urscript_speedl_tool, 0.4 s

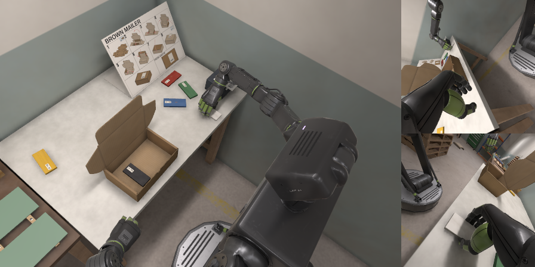R 186 1069 843, -1 100 -2, -57 -2 -82, 42, tips 16 18 124, 21 75 125, 4 75 125, -13 74 122, -27 74 109. L -123 974 218, -27 94 19, -59 -1 -81, 30, tips 15 -24 124, 21 -69 125, 4 -69 126, -13 -70 122, -28 -72 109. Base. Camera 1883, 11 83 55, 99 -13 0

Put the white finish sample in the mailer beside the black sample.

speedl(in_tool([-0.002, 0.014, -0.164, 0.00, 0.00, 0.00]), a=5) # right
rq_move(182) # right
set_thumb([-0.003, -0.015, 0.008]) # right
set_index([-0.002, 0.008, 0.003]) # right
set_middle([0.000, 0.000, 0.000]) # right
set_ring([0.000, 0.000, 0.000]) # right
set_little([0.000, -0.007, 0.000]) # right
speedl(in_tool([0.000, -0.001, -0.001, 0.00, 0.00, 0.00]), a=5) # left
rq_move(176) # left
set_thumb([0.000, 0.000, 0.000]) # left
set_index([0.000, 0.000, 0.000]) # left
set_middle([0.000, 0.000, 0.000]) # left
set_ring([0.000, 0.000, 0.000]) # left
set_little([0.000, 0.000, 0.000]) # left
set_base([0.000, 0.000, 0.000])
